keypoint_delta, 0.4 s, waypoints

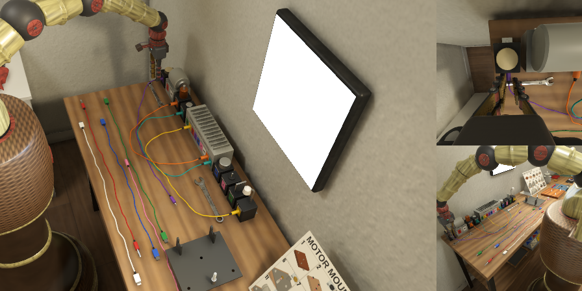R -131 1225 1521, 0 100 0, 43 0 -90, 15. Base. Camera 1290, 9 73 67, 99 -12 0

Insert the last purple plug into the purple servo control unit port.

R508467417493500532504500470 B500500500
